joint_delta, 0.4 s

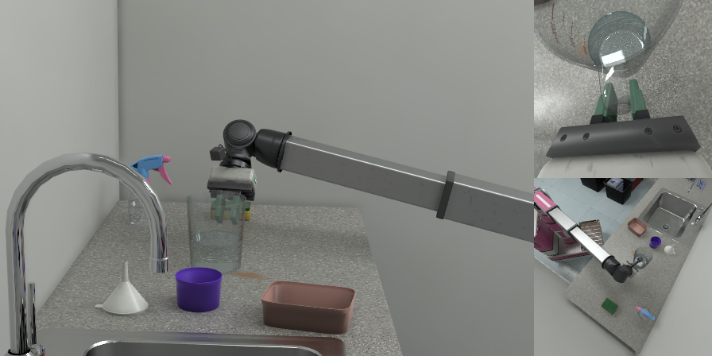R joints 57 101 289 329 41 -100 -85, 659 -886 86, 53 37 -76, 58 -82 0, 22. Camera 1854 464 601, -68 -70 -23, -72 69 3

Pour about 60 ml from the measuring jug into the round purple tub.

R491527506505437477511478
